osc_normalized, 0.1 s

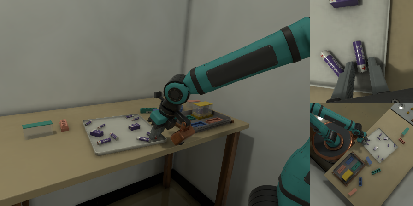R 406 259 21, 39 16 -91, 38 -92 0, 23. Camera -243 541 367, 88 -37 -29, -37 -93 6

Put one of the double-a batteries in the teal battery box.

[0.000, 0.000, 0.000, 0.000, 0.000, 0.000, 0.89]
